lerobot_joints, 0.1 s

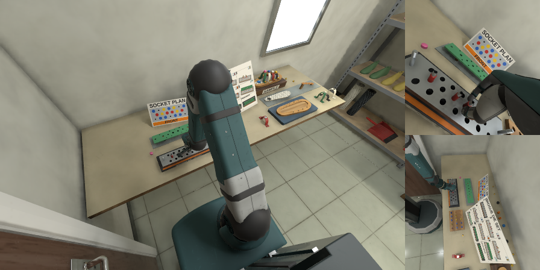R joints -1 40 132 -30 0, 514 22 846, 3 0 -100, 100 1 3, 7, tips 15 31 124, 16 60 125, 6 45 63. Torso joints 676. Base. Head -23 52. Camera 9 144 1621, 57 -24 -79, -38 -92 0
{"j1.pos": -0.8, "j2.pos": 39.8, "j3.pos": 131.7, "j4.pos": -30.2, "j5.pos": 0.3, "grip.pos": 7, "thumb_x.pos": 15.3, "thumb_y.pos": 30.8, "thumb_z.pos": 124.0, "index_x.pos": 16.4, "index_y.pos": 60.4, "index_z.pos": 125.0, "middle_x.pos": 6.5, "middle_y.pos": 45.4, "middle_z.pos": 63.3, "t1.pos": 676.3, "forward.pos": 0.0, "left.pos": 0.0, "turn_left.pos": 0.0, "pan.pos": -22.6, "tilt.pos": 52.0}

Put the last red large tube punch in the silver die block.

{"j1.pos": -0.8, "j2.pos": 39.8, "j3.pos": 131.8, "j4.pos": -30.2, "j5.pos": 0.3, "grip.pos": 9, "thumb_x.pos": 15.5, "thumb_y.pos": 30.4, "thumb_z.pos": 124.0, "index_x.pos": 15.4, "index_y.pos": 63.4, "index_z.pos": 125.0, "middle_x.pos": 6.5, "middle_y.pos": 45.4, "middle_z.pos": 67.3, "t1.pos": 676.3, "forward.pos": -0.1, "left.pos": 0.0, "turn_left.pos": 0.0, "pan.pos": -22.5, "tilt.pos": 52.0}
